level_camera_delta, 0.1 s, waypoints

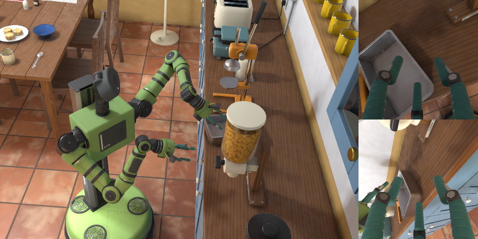R 123 1359 1219, 91 37 16, -11 60 -79, 56. L 281 1336 1399, 74 66 -14, -11 -9 -99, 56. Camera 1501, 4 69 73, 100 -6 0

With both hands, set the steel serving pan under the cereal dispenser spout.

R561516540517517518500 L512536507505481513500
